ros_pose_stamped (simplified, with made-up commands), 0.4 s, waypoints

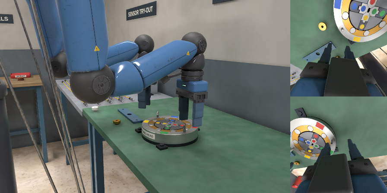R 411 -204 953, 0 -1 -100, -13 -99 1, 58. L 400 38 951, 0 -1 -100, -78 -63 0, 44. Base. Camera -86 -719 1188, 53 82 -23, 84 -54 0
right_pose: {position: {x: 0.4110, y: -0.2043, z: 0.9535}, orientation: {x: 0.998, y: -0.066, z: 0.000, w: 0.004}}
right_gripper: {position: 0.0584}
left_pose: {position: {x: 0.3997, y: 0.0378, z: 0.9512}, orientation: {x: 0.903, y: -0.430, z: 0.004, w: 0.004}}
left_gripper: {position: 0.0437}
base: {forward: 0.0000, left: 0.0000, turn_left: 0.000}

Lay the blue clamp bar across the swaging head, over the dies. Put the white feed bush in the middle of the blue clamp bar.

right_pose: {position: {x: 0.4102, y: -0.0785, z: 0.9530}, orientation: {x: 0.982, y: 0.190, z: 0.000, w: -0.001}}
left_pose: {position: {x: 0.3627, y: 0.1585, z: 0.9495}, orientation: {x: 0.903, y: -0.430, z: 0.001, w: 0.001}}
base: {forward: -0.0001, left: -0.0001, turn_left: 0.000}
